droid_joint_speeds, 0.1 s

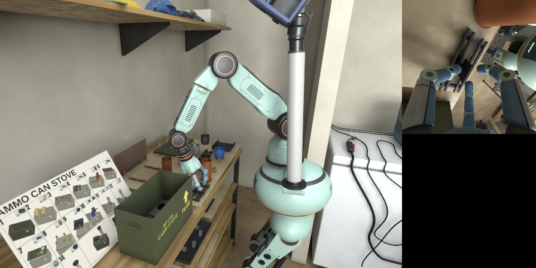R joints -29 37 111 -4 48 -147, 311 184 56, -32 -18 -93, -95 4 32, 34, tips 0 -25 146, 22 13 146, -22 13 146. Torso joints 303. Base. Camera -66 1107 659, 35 -87 -34, -93 -37 0

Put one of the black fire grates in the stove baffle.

[0.00, 0.02, -0.02, 0.00, 0.00, 0.00, 0.76, 0.000, 0.000, 0.000, 0.000, 0.000, 0.000, 0.000, 0.000, 0.000, 0.000, 0.000, 0.000, 0.00]
